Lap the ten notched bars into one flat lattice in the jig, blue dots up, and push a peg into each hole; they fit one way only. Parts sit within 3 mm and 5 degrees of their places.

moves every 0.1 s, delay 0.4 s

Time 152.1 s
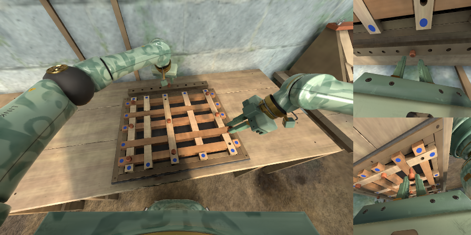C554 R550597301451587503496501400016e633537254 L489602385508590542402500519032e439546306 E500554

hold
hold
hold
R500503500 L500504500
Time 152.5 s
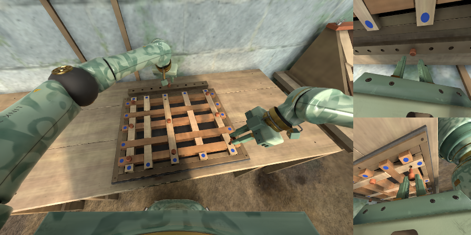C554 R551599296451587501498500400016e634538251 L490602385508590543402500519032e440547306 E500554

R500507500 L500509500
R500509500 L500511499
R500509499 L500511499
R500510499 L500509500
R500510499 L500506500
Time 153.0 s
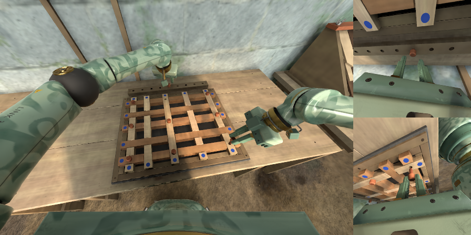C554 R551600296451587502498501400016e634539251 L489604386508590543402499519032e440548306 E500554

R500509500 L500503499
R500506500 L500500499
hold
hold
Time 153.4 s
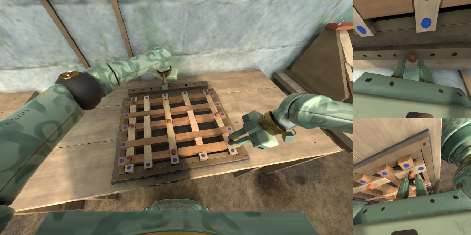C554 R551605296451587501498500400016e634540252 L490609386508590543402499519032e441550305 E500554

L500500500500500500469
hold
hold
hold
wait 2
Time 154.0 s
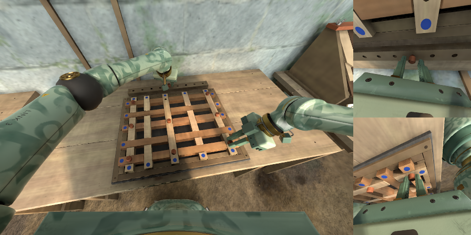C554 R551607296450587502498500400016e634541252 L490609386508590543402499519032e441550305 E500554

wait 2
R500500499500500500514 L500492499
L500485499
L500478499500499500500
R500498500 L500474498500497500500
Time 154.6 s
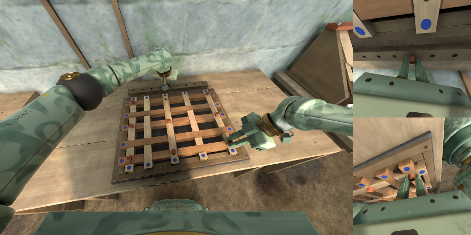C554 R551607296450587502498500400016e634541252 L490609386508590543402499519017e441550305 E500554

R500493500 L499476495500493501500
R500488500 L498481490500488501500e494485501
R500483500 L497487482500484500500e490486501
R502480502500500500513 L496494475500482500500e488490500
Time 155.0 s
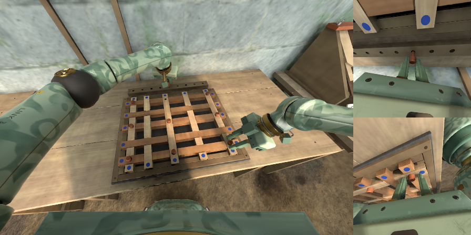C554 R551607296450587501498500400030e634541252 L490602385507590543402499518017e439546306 E500554

R504479505 L495499467499477500500e491490500
R506479509500500500519 L495503461499473500500
R507480511 L496506461499473500500
R508481513500500499503 L495510464499476500500
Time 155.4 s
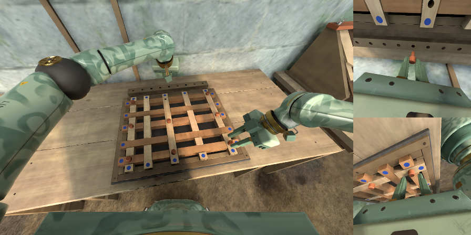C554 R551600296450587502498500400030e634539250 L489594379498590544400499498017e435540306 E500554

R510481516500501499500e500491502 L497510472499485500500
R511481517 L498508482499493500500
R509486513 L499505491
R506491509
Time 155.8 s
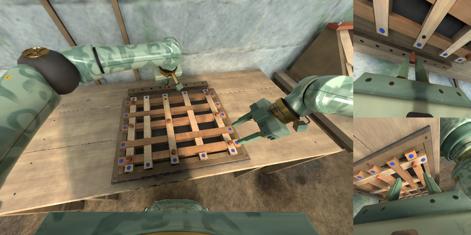C554 R554591300450587502497500400060e634536251 L486596364482590540408500461017e433536306 E500554

R503495505
hold
hold
hold
